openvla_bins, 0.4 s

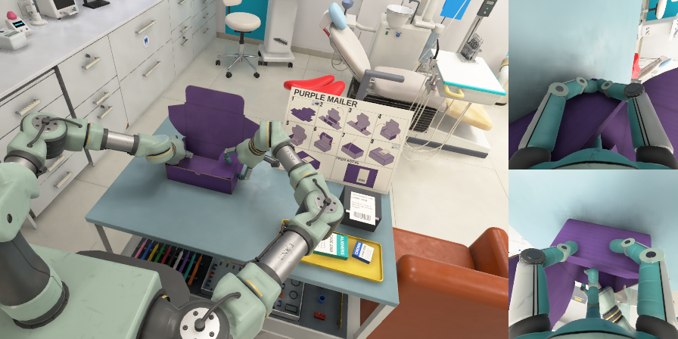R -59 -16 1080, -44 34 83, -66 51 -56, 52, tips 0 -35 145, 33 17 145, -26 15 144. L -271 -66 1162, 6 -2 100, -20 -98 -1, 5, tips 0 12 144, 5 2 139, -13 -5 143. Base. Camera 809, 9 -72 -69

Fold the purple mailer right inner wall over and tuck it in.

128 127 131 127 151 116 110 128 125 129 132 130 129 124 130 129 128 128 128 128 128 128 22 128 128 128 128 128 128 128 128 128 128 128 128
